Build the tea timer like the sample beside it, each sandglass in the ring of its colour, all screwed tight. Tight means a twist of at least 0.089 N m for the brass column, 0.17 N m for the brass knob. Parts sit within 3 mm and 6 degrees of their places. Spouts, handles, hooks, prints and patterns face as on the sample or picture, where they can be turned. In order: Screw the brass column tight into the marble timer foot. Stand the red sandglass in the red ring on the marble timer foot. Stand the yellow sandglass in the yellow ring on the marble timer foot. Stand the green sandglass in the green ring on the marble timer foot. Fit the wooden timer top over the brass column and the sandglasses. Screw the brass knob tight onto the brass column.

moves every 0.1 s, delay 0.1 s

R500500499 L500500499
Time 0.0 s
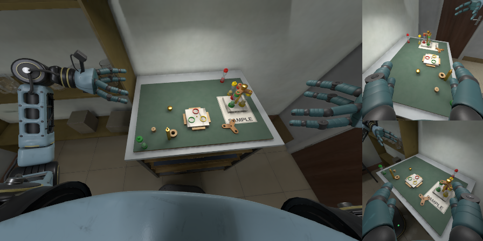C557 R580560305437549560567495574112t519434631i519566631m481566631r481434631e609590221 L444575340588541525529495405112t519566631i519434631m481434631r481566631e392596263

B499499504
B496498514
R500499498 B491496528
B487494541
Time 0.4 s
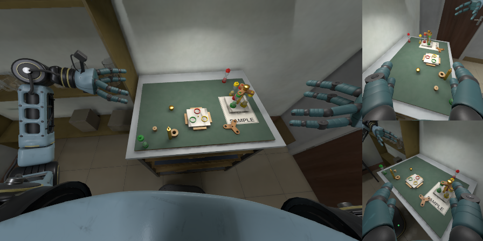C557 R580560305437549560567496574112t519434631i519566631m481566631r481434631e608590219 L444575339588541525529495405112t519566631i519434631m481434631r481566631e393596264

B484491553
B482489562
B479488569
B478488573
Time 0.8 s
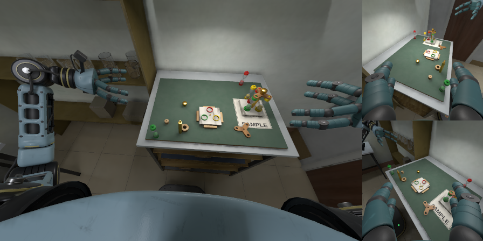C557 R580560305437549560567495574112t519434631i519566631m481566631r481434631e608590219 L444575340588541525529495405112t519566631i519434631m481434631r481566631e393596267

L500499499 B478488574
B479488573
B480488569
B481489562
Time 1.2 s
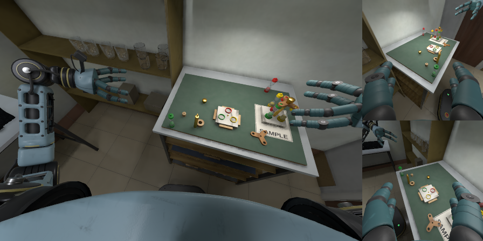C557 R580560305437549560567495574112t519434631i519566631m481566631r481434631e609590220 L444575340588541525529495405112t519566631i519434631m481434631r481566631e393596267

B484491552
B488494541
B492496529
B495498515
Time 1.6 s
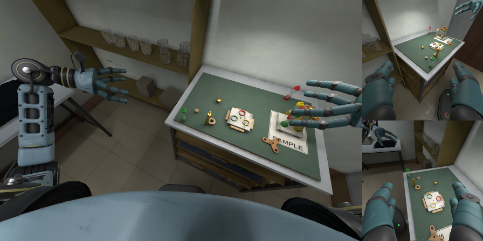C557 R580560305437549560567495574112t519434631i519566631m481566631r481434631e609590221 L444575340588541525529495405112t519566631i519434631m481434631r481566631e393596264

hold
hold
hold
hold
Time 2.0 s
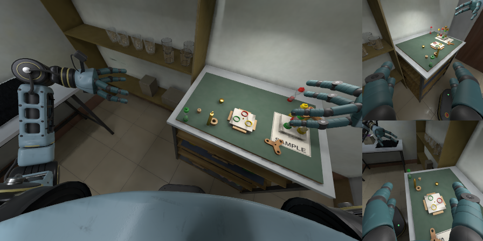C557 R580560305437549560567495574112t519434631i519566631m481566631r481434631e609590221 L444575340588541525529495405112t519566631i519434631m481434631r481566631e392596263

hold
R499503503501499499500t500507500i500493500m500493500r500507500 Lt500493500i500507500m500507500r500493500
R498508509502498498500t500512500i500488500m500488500r500512500 Lt500488500i500512500m500512500r500488500
R495517519503497496500t500511500 Lt500488500i500512500m500512500r500488500
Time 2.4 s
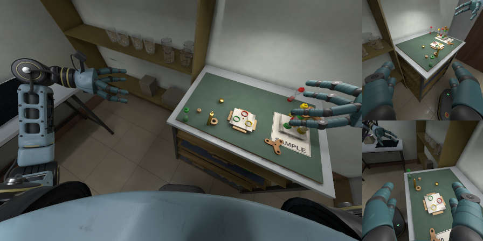C557 R580562307436549560566494575099t519443631i519558632m481558632r481442632e609590222 L444575340588541525529495405100t519557631i519442631m481442631r481558631e392596263

R491525528505496493500t500511499i500489499m500489499r500511499 Lt500489500i500511500m500511500r500489500
R484533534506494490500t500511500i500489500m500489500r500511500 Lt500489500i500511500m500511500r500489500
R477538537507492486500t500511500i500489500m500489500r500511500 Lt500489500i500511500m500511500r500489500
R469541536506490483500t500512500i500488500m500488500r500512500 Lt500489500i500511500m500511500r500489500
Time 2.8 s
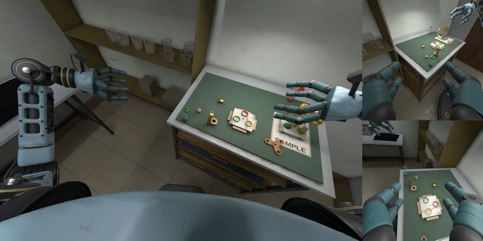C557 R574573319438553558558481579074t519456631i519546631m481546631r481454631e610589224 L444575340588541525529495405074t519544631i519454631m481454631r481546631e392596263

R464542534505489479500t500512500i500489500m500489500r500511500 Lt500489500i500511500m500511500r500489500
R462539529502488477500t500512500i500489500m500489500r500511500 Lt500489500i500511500m500511500r500489500
R462535525500487476500t500512500i500488500m500488500r500512500 Lt500488500i500511500m500511500r500489500
R466531520497487475500t500512500i500488500m500488500r500512500e516463549 Lt500495500i500511500m500511500r500489500
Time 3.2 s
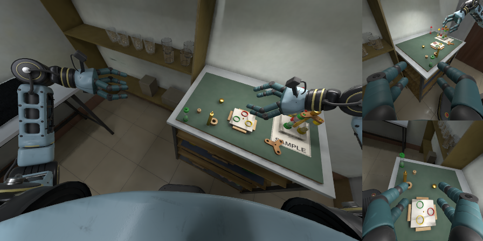C557 R561587330446568550538467586047t519470631i519533631m481533631r481467631e618577234 L444575340588541525530495405049t519531631i519466631m481466631r481534631e392596263

R470527516495486474500t500505500i500488500m500488500r500512500e497492560 Lt500495500i500505500m500505500r500495500
R471522513493486473500t500505500i500495500m500495500r500506500e480514568 Li500505500m500505500r500495500
R467519511489483471500i500497499m500497499r500503499 Lt500491498i500511497m500511497r500489497
R460517507484480467500t500510497i500488496m500488496r500512496 Lt500496499i500506499m500506499r500494499
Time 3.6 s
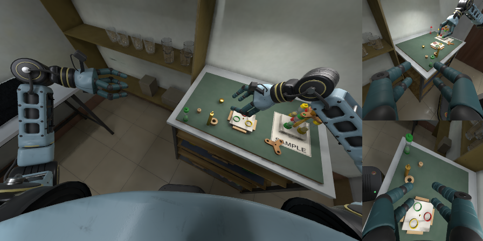C557 R551596334463587533511469594032t519477631i519525631m481525631r481475631e614577255 L444575340588541525530495405034t519525631i519475631m481475631r481525631e392596263

R457514503480478464500t500501500i500498500m500498500r500502500e448494589 Lt500501500i500501500m500501500r500499500
R460510499480479466500e450479578
R469507496482483472500e458473559 Lt500503501i500497501m500497501r500503501
R481505495487489481500e472477537
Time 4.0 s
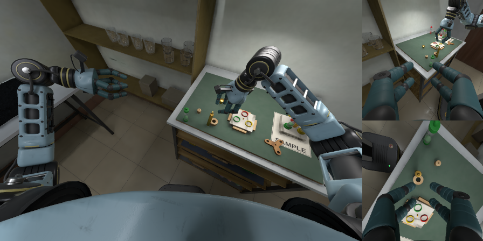C557 R540600334490599508483490598029t519478631i519523631m481523631r481478631e599574282 L444575340588541525530495405037t519527631i519474631m481474631r481526631e393596262

R491504495492494489500e483485521
R497502497496497495500 Li500499500m500499500r500501500
hold
hold
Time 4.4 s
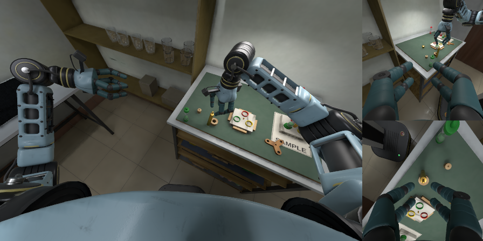C557 R537601333501600500477500597030t519477631i519523631m481523631r481477631e594569287 L444575339588541525529495405038t519528631i519473631m481473631r481527631e393596263

R500500499
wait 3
R501500498 L501499498
hold
L501499498
L501499498
hold
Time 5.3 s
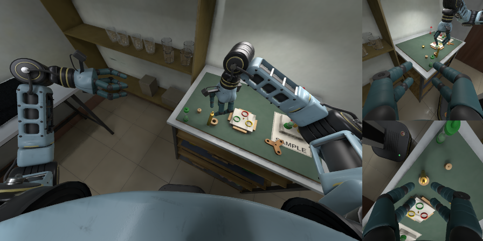C557 R537601333500600500477500597030t519477631i519523631m481523631r481477631e594570287 L444575339588541525529495405039t519528631i519473631m481473631r481527631e393596262

hold
R501505499
R501511499e503498498
R501522500e506495497
R500531500e507494497
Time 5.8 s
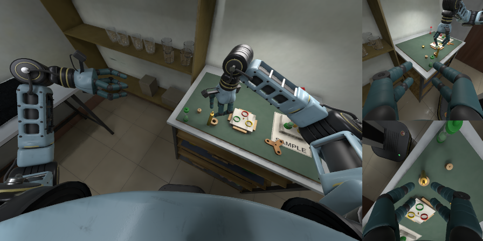C557 R537606333501600500477500597030t519477631i519523631m481523631r481477631e595569287 L444575339588541525529495405039t519528631i519473631m481473631r481527631e393596262

R500536500e505499497
R501535500500500501500
R501527499
R501517499
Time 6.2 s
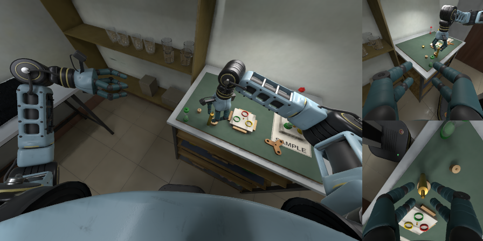C557 R537617333500600500477500597030t519477631i519523631m481523631r481477631e597570285 L444575339588541525529495405039t519528631i519473631m481473631r481527631e393596262

R501508499
hold
hold
hold
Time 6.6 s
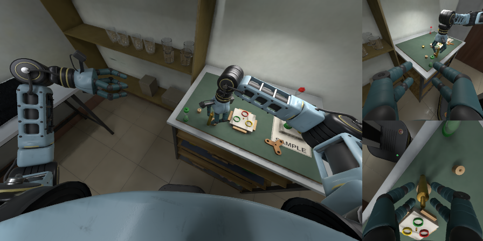C557 R537619333500600500477500597030t519477631i519523631m481523631r481477631e597571285 L444575339588541525529495405039t519528631i519473631m481473631r481527631e393596262

Rt500506500i500494500m500494500r500506500
Rt500505499i500495499m500495499r500505499
Rt500514495i500479492m500479492r500521492
Rt500505500i500495500m500495500r500505500
Ri500501501m500498501r500502501
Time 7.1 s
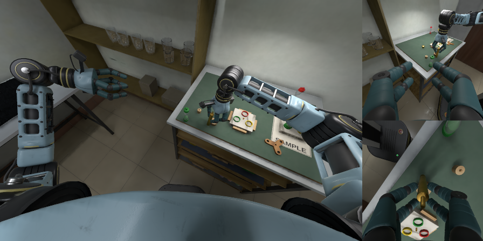C557 R537619333500600500477500597013t519485629i519514629m481510628r481490628e597571285 L444575339588541525529495405039t519528631i519473631m481473631r481527631e393596262

Rt500496502i500505502m500502503r500498503
Rt500504499i500493498m500496499r500504499
Rt500517492i500473488m500476488r500524488
R500500499t500529484i500459474m500463474r500537474
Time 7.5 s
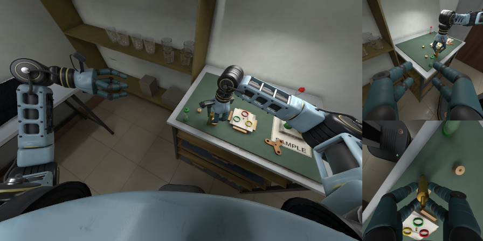C557 R537619333500600500477500597012t519486630i519514630m481507628r481493628e597571285 L444575339588541525529495405039t519528631i519473631m481473631r481527631e393596262

Rt500530481i500458468m500464471r500535471
Rt500529482i500459469m500467473r500533473
R501496498t500528483i500460470m500468474r500532474
R501492499t500527484m500468475r500532475
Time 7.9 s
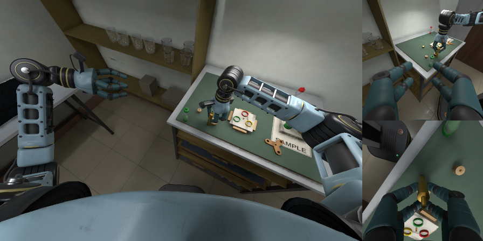C557 R537619333500600500477500597009t519488629i519513630m481505627r481495627e597571285 L444575339588541525529495405039t519528631i519473631m481473631r481527631e393596262

R501485499
R500479499
R501471499
R503465499
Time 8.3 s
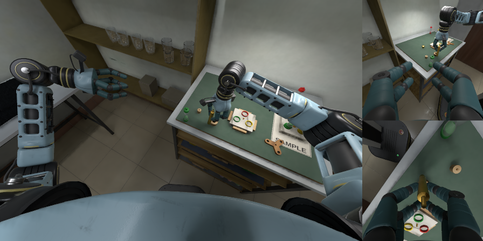C557 R537613333500600500477500597009t519488629i519513630m481505627r481495627e597568286 L444575339588541525529495405039t519528631i519473631m481473631r481527631e392596262

R510464500e506479502
R519466501500499500500e511477498
R532472502e518481490
R544480503501498500500e523486483
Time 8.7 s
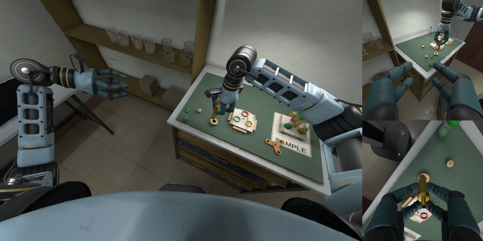C557 R543601334500600500476500597009t519488629i519513630m481505627r481495627e601562285 L444575339588541525529495405039t519528631i519473631m481473631r481527631e393596262

R554488504501498500500
R560493505501498500500
R563497506501498500500
R562500505501498500500
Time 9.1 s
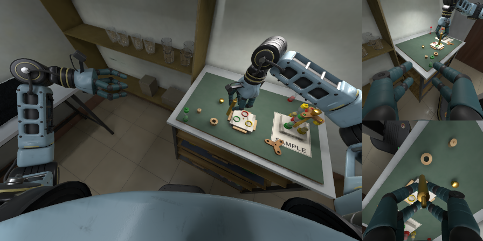C557 R562598336499600501474498596009t519488629i519513630m481505627r481495627e609558276 L444575339588541525529495405039t519528631i519473631m481473631r481527631e392596262

R555507504501498500500
R547514503501498500500
R534522502
R523526501
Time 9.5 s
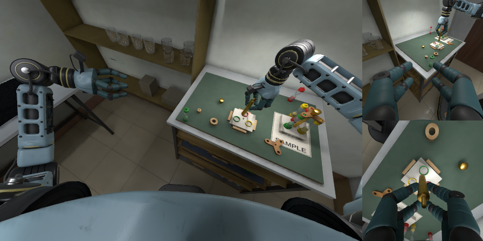C557 R579603337499600502471497596009t519488629i519513630m481505627r481495627e615558268 L444575339588541525529495405039t519528631i519473631m481473631r481527631e392596262

R512523500
R505517500
hold
R500503499
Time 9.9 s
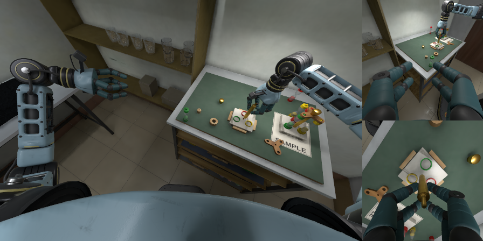C557 R582610338499600502471497596009t519488629i519513630m481505627r481495627e615560267 L444575339588541525529495405039t519528631i519473631m481473631r481527631e392596262

hold
Rt500526485m500469475r500531475
hold
hold
hold
hold
R499498499
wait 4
R500501500
R500502500500499501500
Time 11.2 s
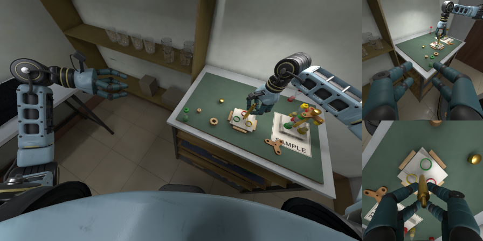C557 R582610338499600503471497596009t519488630i519513630m481505627r481495627e615560267 L444575339588541525529495405039t519528631i519473631m481473631r481527631e392596262

R500504500
R500504500
R500505500
R500505500
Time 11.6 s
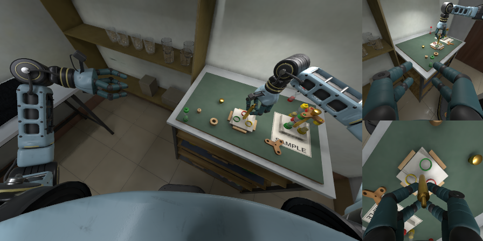C557 R582611338498600502471497596009t519488630i519513630m481505627r481495627e615560267 L444575339588541525529495405039t519528631i519473631m481473631r481527631e392596262

R500505499501500500500
R500505499
R500505499
R500504499
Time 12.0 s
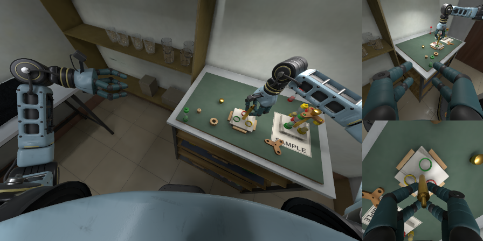C557 R582613338498600503471497596009t519488629i519513630m481505627r481495627e615561267 L444575339588541525529495405039t519528631i519473631m481473631r481527631e392596262

R500499499
hold
hold
hold
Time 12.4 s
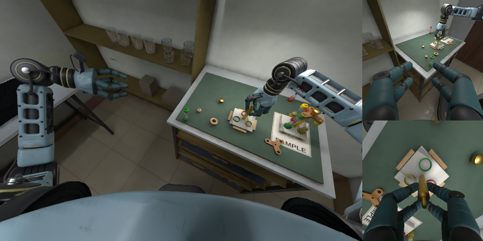C557 R582613338498600503471497596009t519488629i519513630m481505627r481495627e615561267 L444575339588541525529495405039t519528631i519473631m481473631r481527631e392596263

hold
hold
R500499497500512501500
R501499494500525501500
R500499491499544501500t500526486i500459469
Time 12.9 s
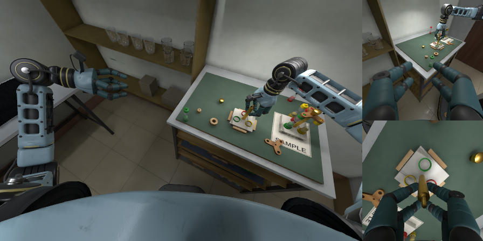C557 R582613337498600503488497599009t519488629i519513630m481505627r481495627e615561266 L444575339588541525529495405039t519528631i519473631m481473631r481527631e392596262

R499499489499559502500
R497499487499569502500
R495499488499573502500
R493499489498574502500
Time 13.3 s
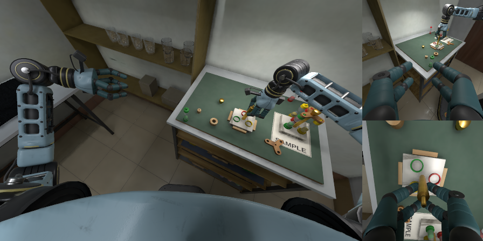C557 R581613334498600503554498584010t519487630i519513630m481505627r481495627e616561264 L444575339588541525529495405039t519528631i519473631m481473631r481527631e392596262

R491499491498574503500
R489499493499574503500
R488499495499573502500t500526486i500461470m500469476r500530476
R488499498499573502500
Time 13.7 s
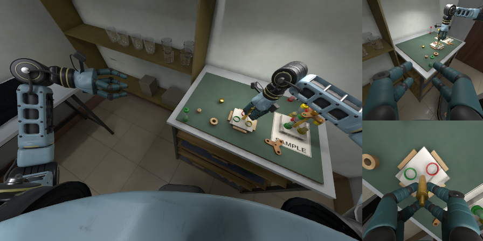C557 R577613332498600503600502503010t519487630i519513630m481505627r481495627e616563263 L444575339588541525529495405039t519528631i519473631m481473631r481527631e392596262

R488499501499574502500i500461471m500470477r500530477
R488499504499574503500t500526486
R490499506499574503500e493504511
R491499508499574503500e493503511
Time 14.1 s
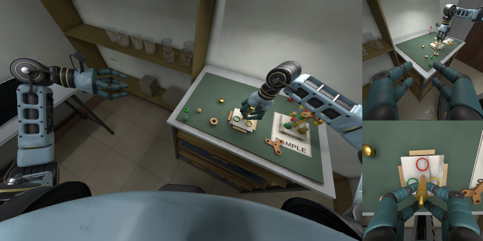C557 R574613333498600503574503433010t518487630i519513630m481505627r481495627e615565266 L444575339588541525529495405039t519528631i519473631m481473631r481527631e392596262

R494499510499574502500
R496499511499574502500
R499499511499574502500
R502499511499574502500
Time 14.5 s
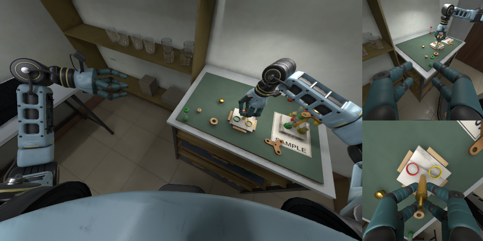C557 R572613337498600503495503400010t518487630i519513630m481505627r481495627e612566270 L444575339588541525529495405039t519528631i519473631m481473631r481527631e392596262

R504499510499574502500
R507499509499574502500
R509499507499574502500
R511500505499574502500
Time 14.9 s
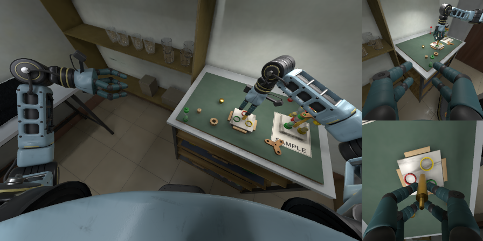C557 R574613341498600503420500440010t518487630i519513630m481505627r481495627e610568271 L444575339588541525529495405039t519528631i519473631m481473631r481527631e392596262

R511500503499573502500
R512500500499573502500
R512500497499574502500
R511500495499574502500
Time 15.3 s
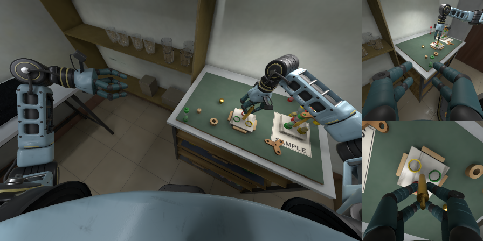C557 R579613341498600503406497533010t518487630i519513630m481505627r481495627e610569270 L444575339588541525529495405039t519528631i519473631m481473631r481527631e392596262

R510500493499570502500
R507500494499549502500
R503500496500526501500
R501499498
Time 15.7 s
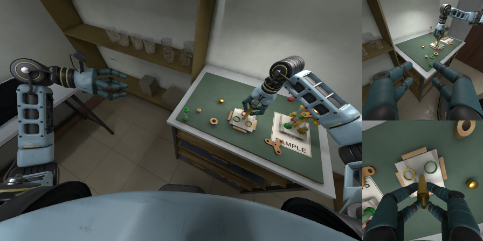C557 R581613340498600503435497576010t518487630i519513630m481505627r481495627e611570268 L444575339588541525529495405039t519528631i519473631m481473631r481527631e392596262

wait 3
R500500499t500513494i500478488m500484490r500516490
R500500499500499500500t500501500i500501500m500499500r500499500
R500500500500497500500t500498500i500502500m500502500r500498500
R499500500500494500500t500496500i500504500m500504500r500496500
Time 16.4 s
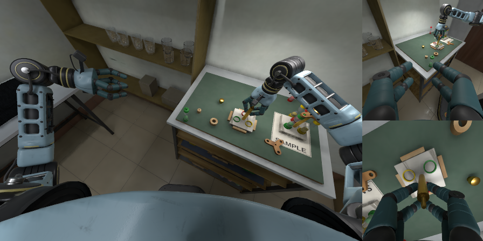C557 R581613340498600503436497577012t518486630i519515630m481506628r481494628e611570268 L444575339588541525529495405039t519528631i519473631m481473631r481527631e392596263

R498500501500487500500t500493500i500505500m500509501r500492501
R497500502501478500500t500493500i500506500m500511502r500490502
R494499503501461499500t500496501i500504501m500510503r500490503
R491499503501444498500m500507502r500492502
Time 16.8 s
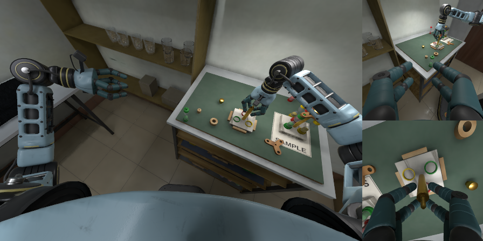C557 R580613341498600503419497558026t518478630i519520630m481516630r481484630e611570269 L444575339588541525529495405039t519528631i519473631m481473631r481527631e392596262

R489499502501432498500m500505501
R488499500502427498500
R488499498502425498500
R488499495502425498500
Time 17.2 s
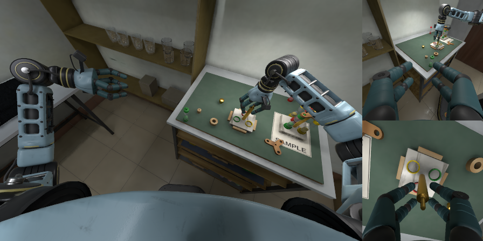C557 R576613341498600503402499480026t518479631i519521631m481521631r481480631e610569271 L444575339588541525529495405039t519528631i519473631m481473631r481527631e392596262

R489500492501425498500
R491499490501426498500
R493499489501425498500
R496500488501425498500
